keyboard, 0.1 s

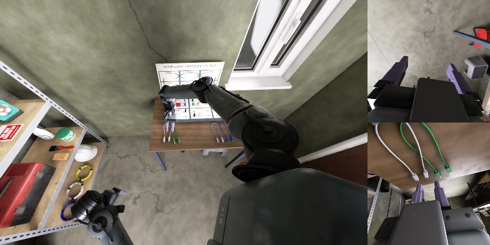R -101 784 445, -4 85 -53, 100 -1 -9, 28. L -332 718 -8, 0 100 0, 36 0 93, 94. Base. Head -69 57. Camera 1669, 0 84 54, 100 0 0

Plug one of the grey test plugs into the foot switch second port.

R> a2 f6 k1
